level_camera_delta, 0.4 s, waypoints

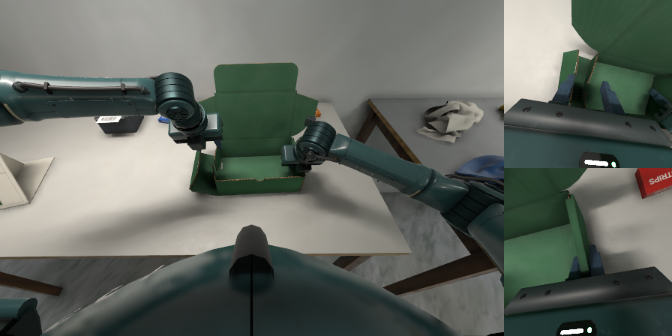R 133 450 411, -3 89 46, 100 1 5, 9. L -120 353 393, 5 90 43, 100 -7 4, 49. Base. Head 0 49. Camera 472, 0 75 66, 100 0 0

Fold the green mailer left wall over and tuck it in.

R500509500502500500498 L452485491481505475491 B500500500
